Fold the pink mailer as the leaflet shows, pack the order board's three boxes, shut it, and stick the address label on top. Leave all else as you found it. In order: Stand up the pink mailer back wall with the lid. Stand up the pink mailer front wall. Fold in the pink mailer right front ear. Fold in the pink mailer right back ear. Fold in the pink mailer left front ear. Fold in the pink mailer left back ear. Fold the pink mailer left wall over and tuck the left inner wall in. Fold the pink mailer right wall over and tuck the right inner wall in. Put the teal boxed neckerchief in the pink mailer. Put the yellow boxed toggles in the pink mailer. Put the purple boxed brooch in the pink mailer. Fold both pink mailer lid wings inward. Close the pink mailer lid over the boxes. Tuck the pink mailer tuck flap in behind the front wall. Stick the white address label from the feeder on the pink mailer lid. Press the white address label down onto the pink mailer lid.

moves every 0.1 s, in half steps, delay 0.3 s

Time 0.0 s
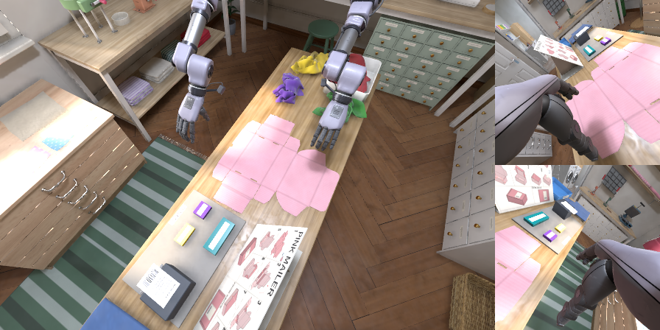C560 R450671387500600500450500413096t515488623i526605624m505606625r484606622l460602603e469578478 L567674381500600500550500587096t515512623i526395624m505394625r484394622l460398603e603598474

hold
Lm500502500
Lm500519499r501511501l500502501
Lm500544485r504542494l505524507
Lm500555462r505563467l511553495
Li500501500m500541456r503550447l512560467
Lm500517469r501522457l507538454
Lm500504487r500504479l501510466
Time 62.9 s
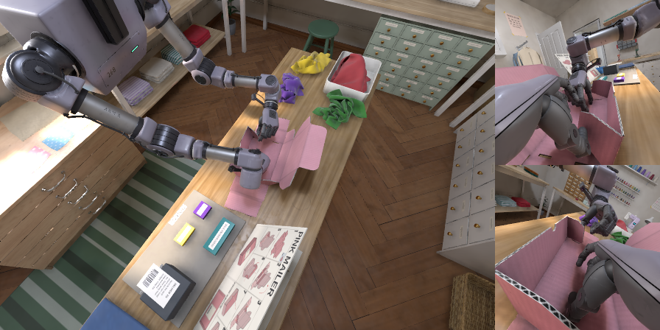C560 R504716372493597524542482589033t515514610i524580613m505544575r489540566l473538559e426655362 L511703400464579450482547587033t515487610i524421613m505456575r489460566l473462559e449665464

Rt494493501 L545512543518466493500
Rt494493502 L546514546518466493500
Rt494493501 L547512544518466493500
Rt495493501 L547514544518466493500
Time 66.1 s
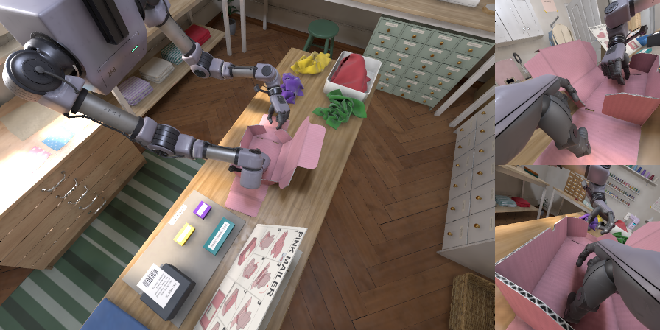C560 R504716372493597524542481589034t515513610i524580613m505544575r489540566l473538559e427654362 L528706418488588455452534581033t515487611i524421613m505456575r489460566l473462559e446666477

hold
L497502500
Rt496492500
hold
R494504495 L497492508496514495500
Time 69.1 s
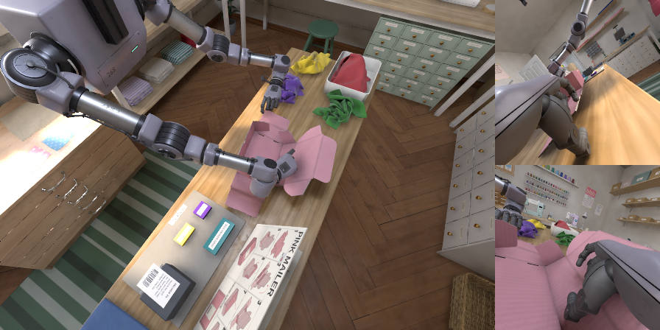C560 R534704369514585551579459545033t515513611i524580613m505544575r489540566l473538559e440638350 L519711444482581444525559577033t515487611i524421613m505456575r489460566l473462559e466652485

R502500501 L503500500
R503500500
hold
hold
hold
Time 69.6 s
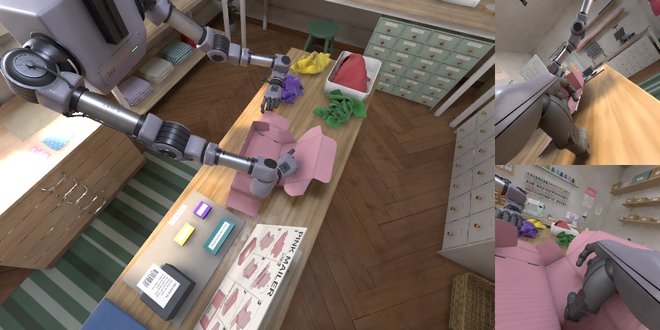C560 R534704369514585551579459545033t515513611i524580613m505544575r489540566l473538559e441638350 L519711444482581444525559577033t515487611i524421613m505456575r489460566l473462559e466651485

L495500484499500502500
R499498502 L492500467496502502500
R490492503 L490500463494502501500
R478484506500502500500 L492500467
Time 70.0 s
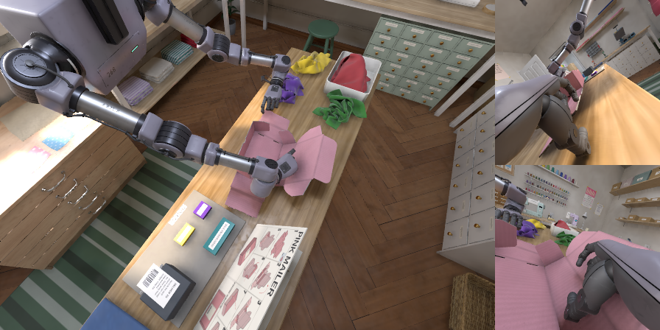C560 R535704369514585551579459545033t515513611i524580613m505544575r489540566l473538559e441637349 L519711442482581444525559577033t515487611i524421613m505456575r489460566l473462559e466652484

R469478512 L490500476497500500500
R463478513
R459482509497492500500 L501500496
R447496508487474501500
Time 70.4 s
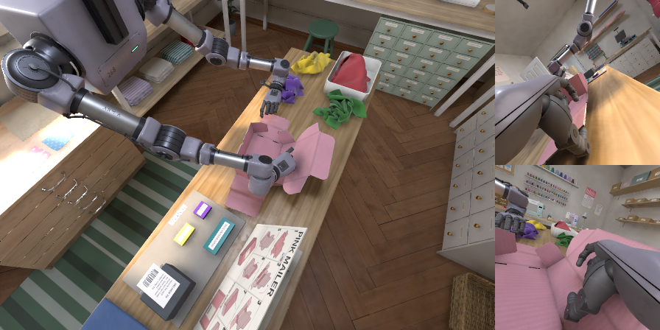C560 R532702370515585551580459545033t515513611i524580613m505544575r489540566l473538559e435646353 L518711436481579442526561575033t515487611i524421613m505456575r489460566l473462559e465654482

R440506504478460499500
R437510501476454500500
R434512502474452501500
R434512502474452501500
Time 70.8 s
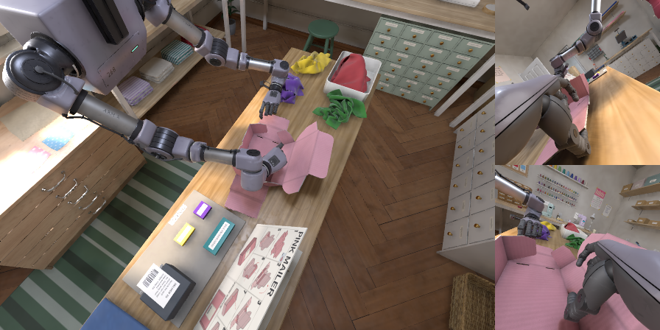C560 R520700371507589545571464560033t515513611i524580613m505544575r489540566l473538559e426655359 L517711435480579442525562575033t515487611i524421613m505456575r489460566l473462559e464654481

R444526502477458501500
R469562502487476501500
R490586500
R500578497
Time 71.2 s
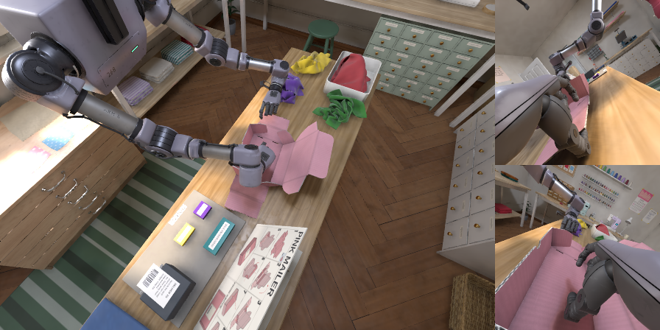C560 R507702371496595530550476583033t515513611i524580613m505544575r489540566l473538559e425656362 L517711435480579442526562575033t515487611i524421613m505456575r489460566l473462559e464654481

R501550498 L502492497
R499524502 L510476490
L514456481
Rt495497503 L513432465
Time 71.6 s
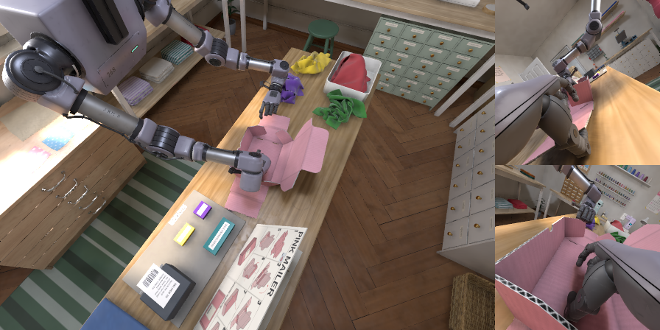C560 R505717370494596526544479587032t517515609i524580613m505544575r489540566l473538559e427654360 L517711434480579442525562575034t515487611i524421613m505456575r489460566l473462559e464654481

Rt494496503 L511418448
Rt494496504 L506420435499500502500t500499499
R494520505t493496504 L498430424495500504500
Rt492496504 L491442417490500503500
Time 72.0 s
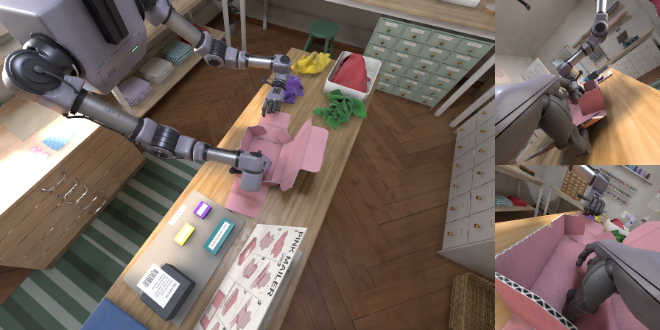C560 R505717370494597524545481587031t519516608i524580613m505544575r489540566l473538559e427654360 L520700428481579442526561575034t515487611i524421613m505456575r489460566l473462559e463655482

R494520505t492495505 L485458415490500503500
Rt491494505 L479478417490500503500
Rt490494505 L474496417490500503500
Rt489494505 L469514418490500503500
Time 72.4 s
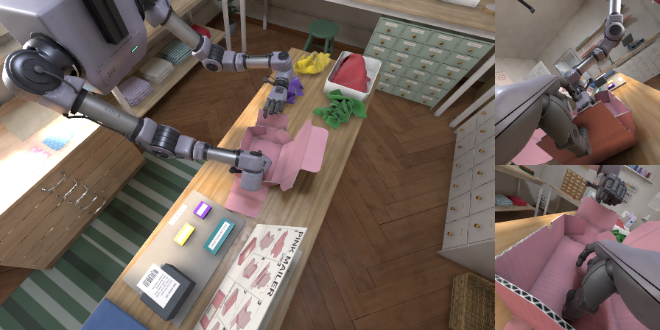C560 R505717370494597524545481587031t519515608i524580613m505544575r489540566l473538559e427654360 L519686411479576439525565572033t516487611i524421613m505456575r489460566l473462559e461658476

Rt489494505 L477516443493500502500
Rt488494504 L501496508500500500500
L524478562507500498500t500500501
Rt488492503 L533480586511500495500
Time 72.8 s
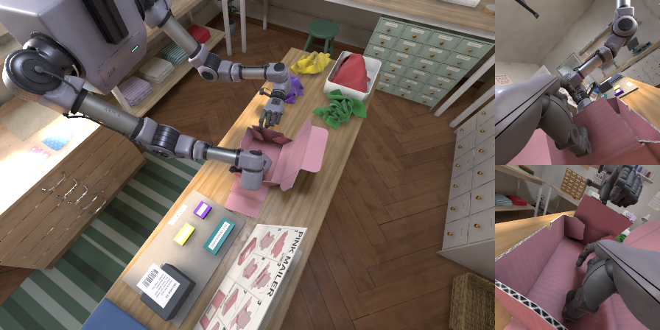C560 R505717370493597524545482587031t518515610i524580613m505544575r489540566l473538559e427654361 L513686393477572434523570568033t515486610i524421613m505456575r489460566l473462559e457661463

Rt488492503 L534486589511500495500
Rt487493503 L535486595510500497500
L537488602510500497500
Rt487492503 L539496603510500497500
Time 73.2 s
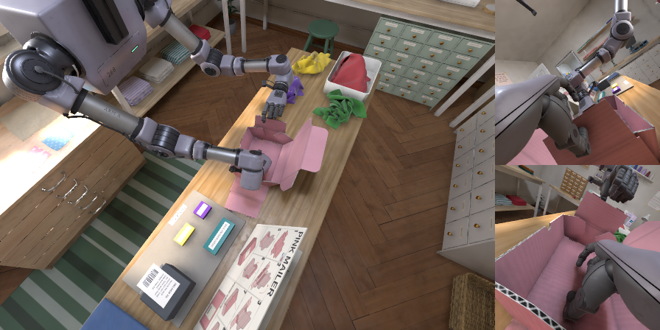C560 R505717371493597524546482587032t517515610i524580613m505544575r489540566l473538559e427654361 L518682406479576438525565571034t515487611i524421613m505456575r489460566l473462559e460659471

Rt487492503 L539504593510500497500
L542512575512500497500
Rt487493502 L537512552512500497500
Rt487493502 L520506524
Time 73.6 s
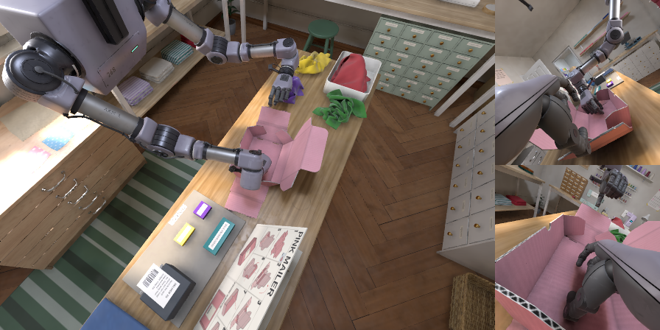C560 R505716371493597524546482587033t517514611i524580613m505544575r489540566l473538559e427654361 L527681428481580443526560576033t515487611i524421613m505456575r489460566l473462559e466653483

Rt486493502
hold
hold
L518502493496486512500
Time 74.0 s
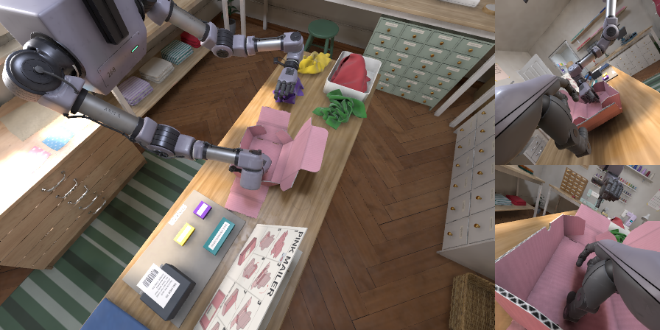C560 R505717371493597524546482587033t516514610i524580613m505544575r489540566l473538559e427654361 L533683437482584448527555579033t515487611i524421613m505456575r489460566l473462559e472646484

Rt487493502 L533506485492474524500
L539506481490468530500
L536506482490468530500
Rt488494502 L535508483492466529500
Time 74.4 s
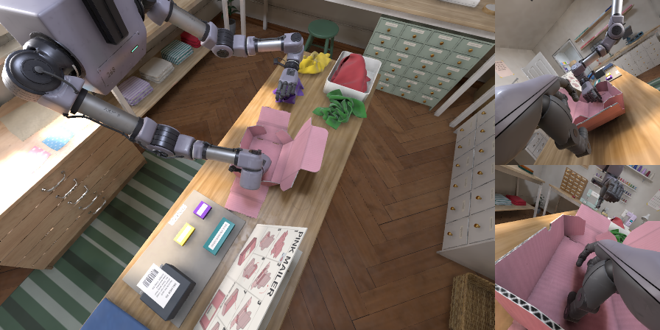C560 R505717371493597524546482587033t516514610i524580613m505544575r489540566l473538559e427654361 L536684435480581444514559580033t515487611i524421613m505456575r489460566l473462559e474644483

Rt488494501 L536508482492466529500
L535508483490466530500
Rt489495501 L537508483489466529500
L536508484490468527500
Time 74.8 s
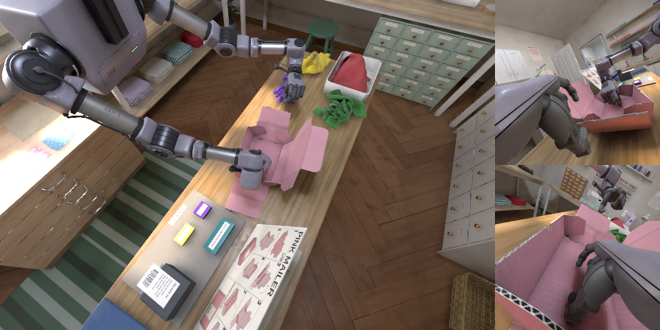C560 R505717371493597524546482587033t515514610i524580613m505544575r489540566l473538559e427654361 L542685431478573435485563576033t515486611i524421613m505456575r489460566l473462559e476642481

L535508483492468529500
Rt490495501 L535508483492468529500
Rt490495500 L533510482492468529500
L534508480489466529500
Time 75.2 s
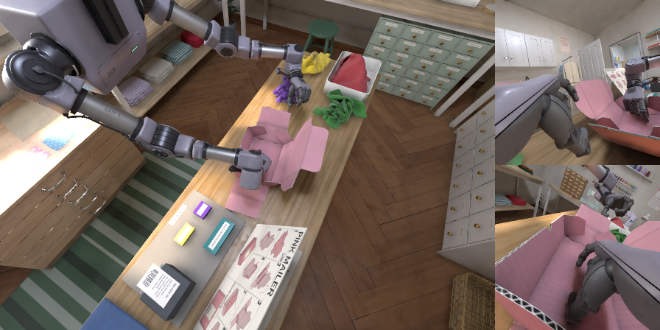C560 R505717371493597524546482587033t515514609i524580613m505544575r489540566l473538559e427654361 L551686427480561424450561562033t515486611i524421613m505456575r489460566l473462559e477642479

Rt491496500 L534508480489466529500
L533510482492468529500
L529508477493468527500
L510508453495480516500
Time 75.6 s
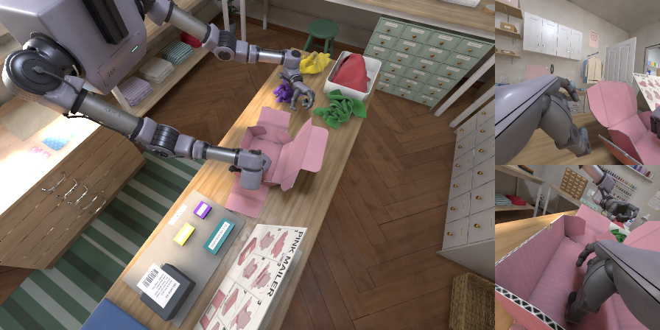C560 R505717371493597524546482587033t515514609i524580613m505544575r489540566l473538559e427654361 L557687423486553416428552545033t515486611i524421613m505456575r489460566l473462559e475645478

Rt491495500 L488508425498492506500
L478504412
Rt491494499 L466500418
L447482464
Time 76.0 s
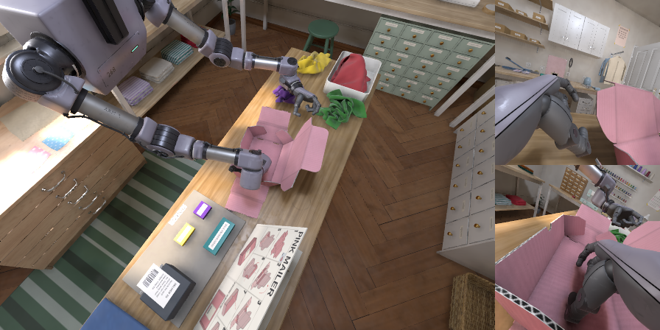C560 R505717371493597524546482587033t515514609i524580613m505544575r489540566l473538559e427654361 L562689415493547412414541529033t515486611i524421613m505456575r489460566l473462559e470650475

Rt491493499 L426466510
L411466534
Rt491493499 L416474530
L467490511
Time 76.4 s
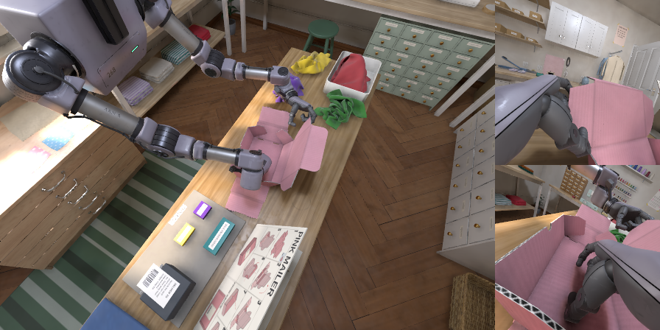C560 R505717371493597524546482587033t515513609i524580613m505544575r489540566l473538559e427654361 L553686402494547412413541528033t515486611i524421613m505456575r489460566l473462559e460659469

L525504496
Rt493493499 L556508504
L556510531
L549508575
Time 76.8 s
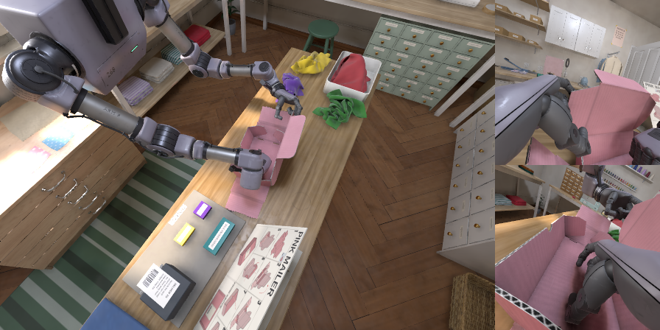C560 R505717371493597524545482587034t514513610i524580613m505544575r489540566l473538559e427654361 L541683407494547412413541528033t515486611i524421613m505456575r489460566l473462559e444667478

L540502598
L521500573
hold
L498502499
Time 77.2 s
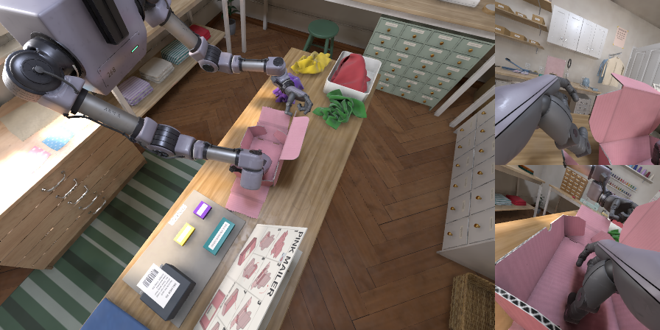C560 R505717371494597524545482587034t515512610i524580613m505544575r489540566l473538559e427654361 L553684417493547412413541528033t515486611i524421613m505456575r489460566l473462559e456660480

hold
Rt492493499
hold
hold
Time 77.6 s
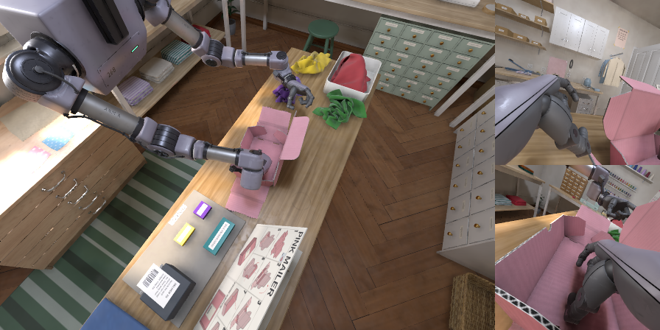C560 R505716371494597524545482587034t515512610i524580613m505544575r489540566l473538559e427654361 L555684423493547412413541528033t515486611i524421613m505456575r489460566l473462559e459657485

L496502499
Rt493493499
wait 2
R495472494506496499500 L482494507505508489500
R497424488506494499500 L465486514510514480500
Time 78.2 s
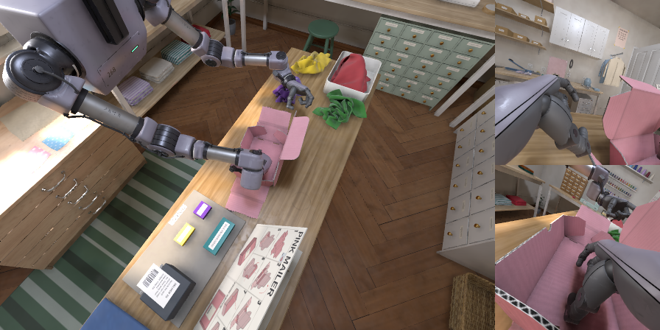C560 R505716371494597524545482587034t515512610i524580613m505544575r489540566l473538559e427654361 L554684423493547412413541528033t515486611i524421613m505456575r489460566l473462559e458658485

R499406484t501501501 L455484517512518477500
R496418482t506506501 L458484517512518477500
R491428479t506506501 L458484517512518477500
R491434479504502501500 L455484517512518477500
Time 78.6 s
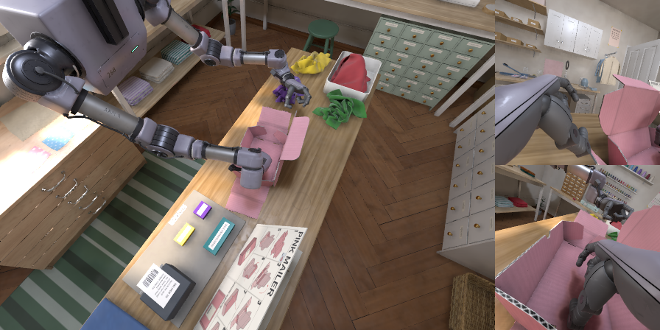C560 R505706369493597525543481588041t508506610i524580613m505544575r489540566l473538559e426655361 L549682425493552415420547536033t515486611i524421613m505456575r489460566l473462559e455658490

R492460477516514509500t502502500 L457484518512518477500
R494486474527528517500 L458486514512518477500
R494498474532534521500 L454494496513518475500
R493500475533536522500 L451502479514520473500
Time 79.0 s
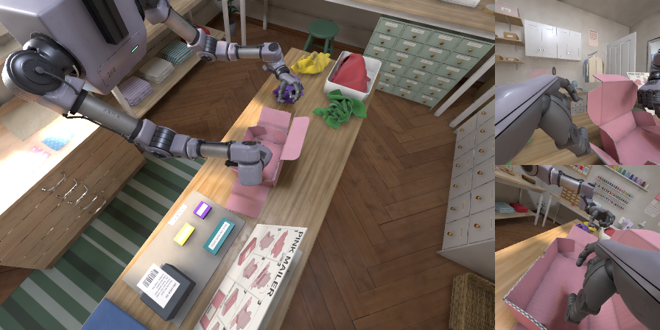C560 R504693365494596526544479587035t514512611i524580613m505544575r489540566l473538559e425656360 L541679428492560421433556549033t515486611i524421613m505456575r489460566l473462559e452658496

R490502476533536522500 L450504471514520473500
R492502474533538522500 L448504469516522472500
R492502474533538522500 L447506471516522472500
R491502479532536521500 L450506471514520473500
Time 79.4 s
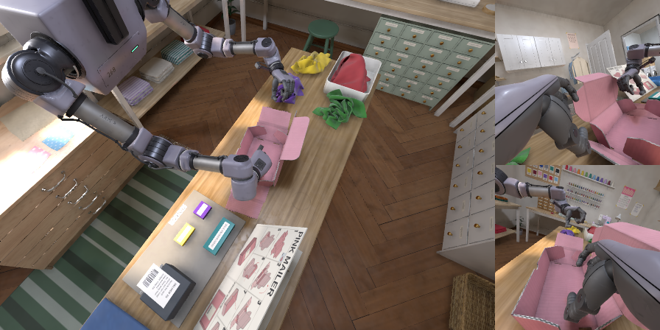C560 R502690361489587548566470569034t515513611i524580613m505544575r489540566l473538559e420659351 L531678428494570428452561563033t515486611i524421613m505456575r489460566l473462559e447658501

R491502479532536521500 L448504469516520472500
R489502477532536521500 L448504469516520472500
R490502476533538519500 L447504471516522472500
R491502479533536519500 L453504473513520475500
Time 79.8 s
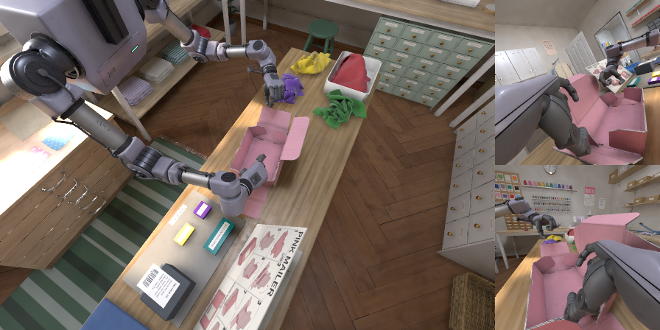C560 R501690357493571571586469540034t515513611i524580613m505544575r489540566l473538559e411663344 L520679422500578438476560576033t515486611i524421613m505456575r489460566l473462559e442662499

R490502480533536522500 L470504483509512484500
R490502480532536521500
R490504480532538521500
R489502482532536521500
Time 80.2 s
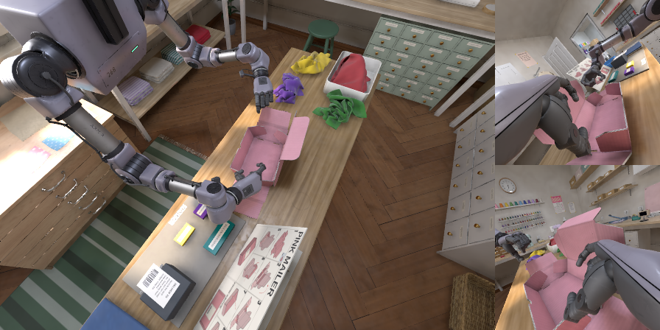C560 R499689352505551586597477508034t515513611i524580613m505544575r489540566l473538559e400667341 L510680416508584446500554584033t515486611i524421613m505456575r489460566l473462559e435666493

R487502481532536521500 L500500500
R489502482530534520500
R493502490521522513500
hold
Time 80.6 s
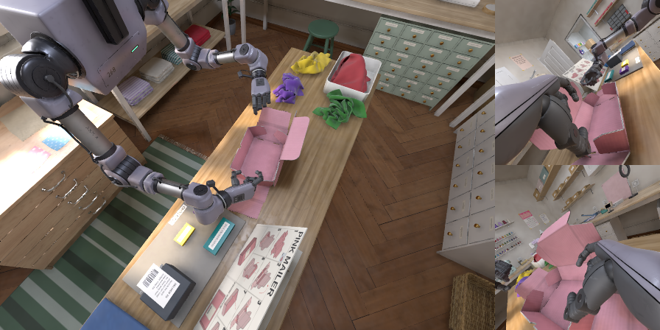C560 R497689348522532592597495478034t515513611i524580613m505544575r489540566l473538559e388671342 L508680416509585447503553585033t515486611i524421613m505456575r489460566l473462559e434667492

hold
hold
hold
Rt500499503i500503504
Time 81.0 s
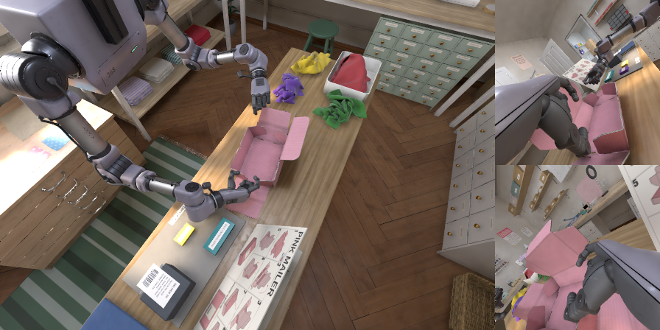C560 R496688345535520591592509462034t516513611i524580613m505544575r489540566l473538559e382672344 L508680416509585447502553585033t515486611i524421613m505456575r489460566l473462559e435667492

Rt500492510i501511511
Rt500482513i502519512
Rt500479509i502517507
Rt500484502
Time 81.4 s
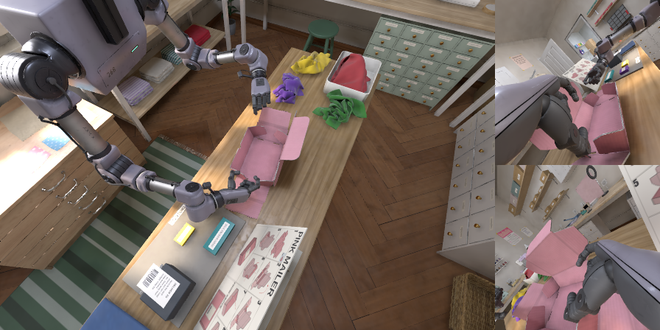C560 R496689345535521591592508463034t515513611i524580614m505544575r489540566l473538559e382672344 L508680416509585447502553585033t515486611i524421613m505456575r489460566l473462559e435667492

Rt500492499i501506499
hold
hold
hold
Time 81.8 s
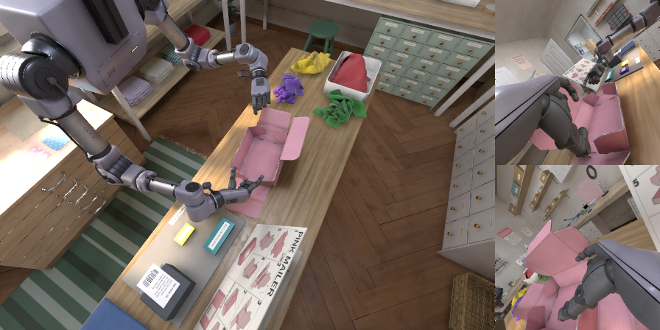C560 R496689345535521591592508463068t515490624i526602625m505544575r489540566l473538559e382672344 L508680416509585447502553585033t515486611i524421613m505456575r489460566l473462559e435667492

hold
Lt500502503i500497504m500500504r500500501
Lt500508509i501488510m500497520r500502513l500502506
Lt500518512i502480512m500476542r500489539l500499527
Lt500521508i502482507m500452543r497453553l496475546
Lt500517502i501491502m500443527r495436539l489444539
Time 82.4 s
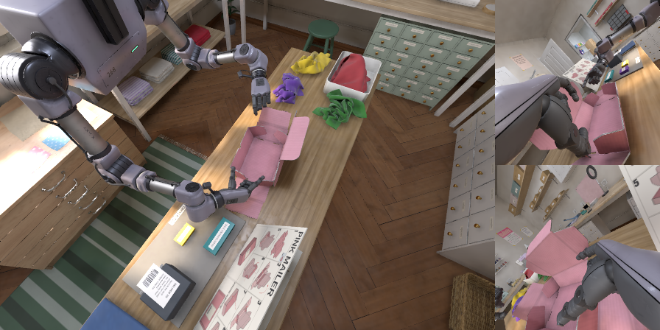C560 R496689345535521591592508463072t515488623i526605624m505544575r489540566l473538559e382672344 L508680416509585447502553585038t515489615i524416618m505457582r489461570l473463561e435667492

Li500497500m500461509r496453516l488442517
Li500496500m500481501r498479500
Lt500501500r499489498l497487496
Ll498493496
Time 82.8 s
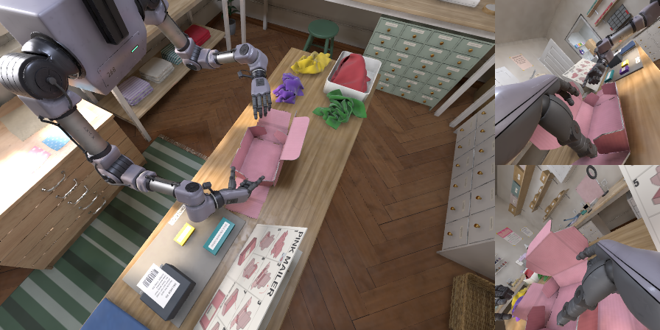C560 R496689345535521591592508463072t515488623i526605624m505544575r489540566l473538559e382672344 L508680416509585447502553585094t515510623i526398625m505405625r485410623l466425610e435667492

hold
hold
hold
hold
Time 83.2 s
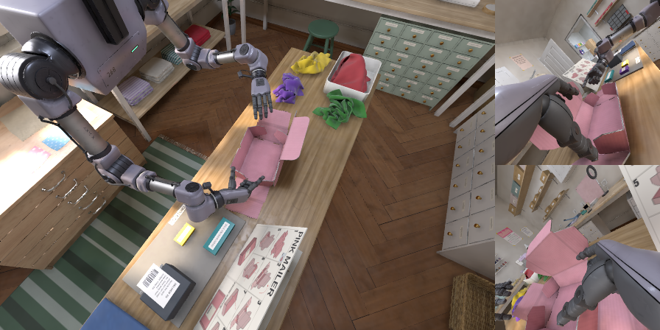C560 R496689345535521591592508463072t515488623i526605624m505544575r489540566l473538559e382672344 L508680416509585447502553585096t515512623i526396625m505394626r484394621l461401605e435667492

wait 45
R506508512498500496500 Lt500495501i500501500r500501500l500502501
R511518523495500489500 Lt500491502i500505501m500504500r500505500l501505502
R513520529495502486500 Lt500489501i499507500m500507499r501508500l501507503
R512522528497502488500 Lt500489500i499507499m500510499r501510500l502507503
R510526524498500493500 Lt500489500i499506499m500510500r501510500l501507501
R507530518 Lt500489500i499506499m500511500r501511500l502508501
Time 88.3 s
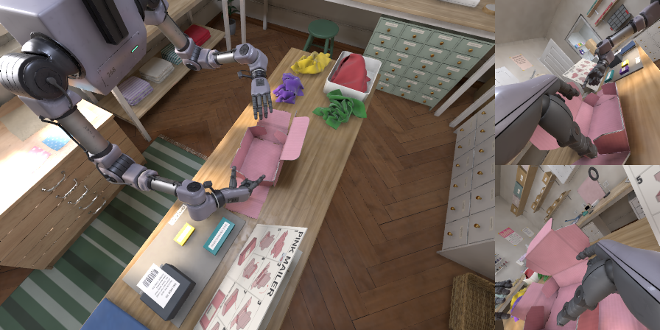C560 R497690348536521591593504463072t515488623i526605624m505544575r489540566l473538559e383673346 L508680416509585447502553585095t515508624i525400626m505395626r484395621l462405607e434667492

R503526510 Lt500493500i499508500m500511501r501511500l501504500
R503520502 Lt500494500i499510500m500511500r501511500l501504500
R507512498 Lt500496500i500505500m500505500r500505500
R511506495500500497500 Lt500496500i500505500m500505500r500505500
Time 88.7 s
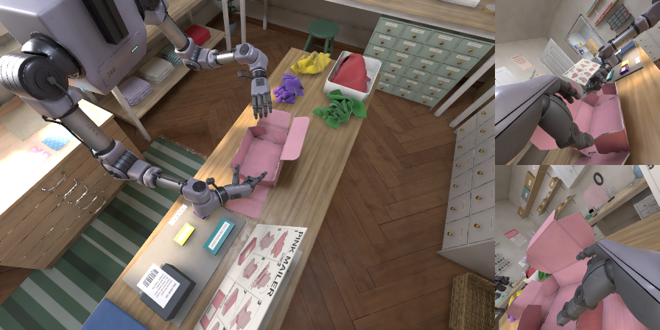C560 R500696353537520590593498462072t515488623i526605624m505544575r489540566l473538559e385673350 L508680416509585447502553585071t515494624i525409626m505408625r485408621l464416610e434667492

R512504497 Lt500498500i500501500m500501500
R511504495t498500500 Lt500489499i500507500m500504500
R507506498501500506500 Lt500499500i500502500m500502500
R503510500503500512500 Lt500493499i500505499m500503499
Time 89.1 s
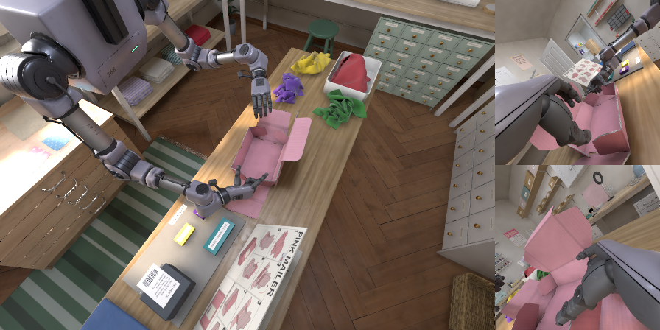C560 R501699353538520590593498462072t517488623i526605624m505544575r489540566l473538559e387672349 L508680416509585447502553585055t515487624i524417625m505417625r486418621l465420610e434667492

R499510502505500514500t497500499 Lt500504500i500499500m500501500
R499508502505502511500
Rt497499499 Lm500499500
Rt498499500 Lm500499500
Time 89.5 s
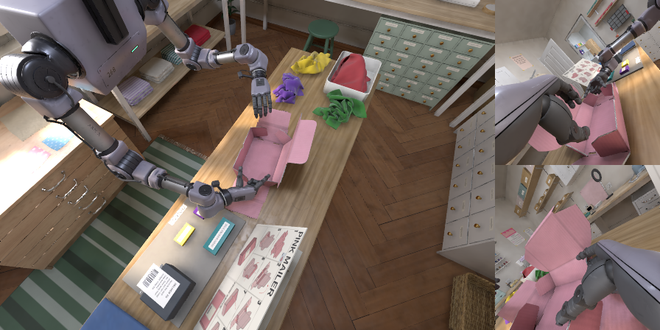C560 R503700352537521591593502462072t516488623i526605624m505544575r489540566l473538559e389672349 L508680416509585447502553585046t515482624i523422625m505421625r486420621l465420610e434667492

hold
Rt498500500
hold
Rt499500500m500500499
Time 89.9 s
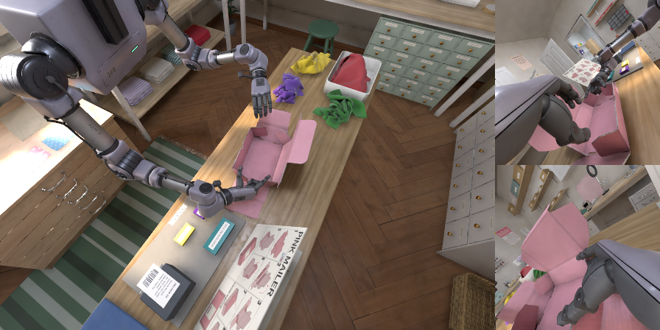C560 R503700352537521591592506462072t515488623i526605625m505544575r489540566l473538559e389672350 L509680416509585447502553585049t515485624i523421626m505421625r486420621l465420610e434667492

hold
L499498502
hold
L499500502
Rt499501500
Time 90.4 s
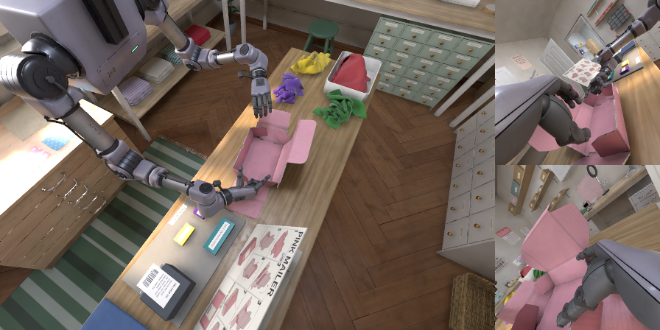C560 R503700352537521591592506462072t515487623i526605625m505544574r489540566l473538559e389672350 L509680416509585447502553585049t515485624i523421626m505420625r486420621l465420610e434667492

Rm500499500
Rt500503501i499494501
Rt500506501i499490501
R496508502t500509501i499489500
Rt500511501i499490500m500501501
Rt499511500i499490500
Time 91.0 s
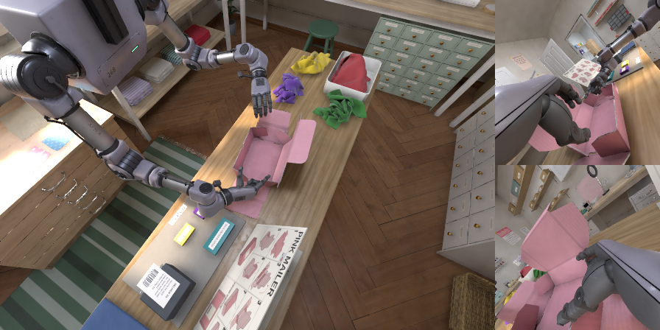C560 R503700352537521591592506462070t515489623i526603625m505543574r489540566l473538559e389672350 L508680416509585447502553585049t515485624i523421626m505420625r486420621l465420610e434667492

Rt499511500i500494500
Rt499512500i500495500
Rt499505500i500495500
Rt499504500
